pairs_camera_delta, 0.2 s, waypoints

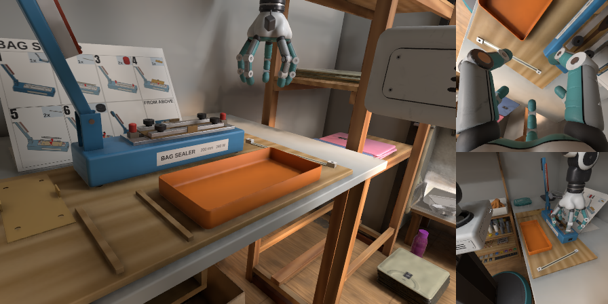R 94 -185 704, -5 94 33, -46 -32 83, 99, tips 0 -63 147, 53 -17 147, 32 45 147, -32 45 147, -53 -17 147. Base. Camera 264, 6 -94 -33

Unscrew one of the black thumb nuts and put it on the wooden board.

position x=-21 y=+2 z=-6 rotation rx=-1.4 ry=+22.9 rz=+8.6 grip=-19 thumb thumb_x=+0 thumb_y=+9 thumb_z=+0 index index_x=-11 index_y=+3 index_z=+0 middle middle_x=-7 middle_y=-10 middle_z=+0 ring ring_x=+7 ring_y=-10 ring_z=+0 little little_x=+11 little_y=+3 little_z=+0 | base forward=+0 left=+0 turn_left=+0.0
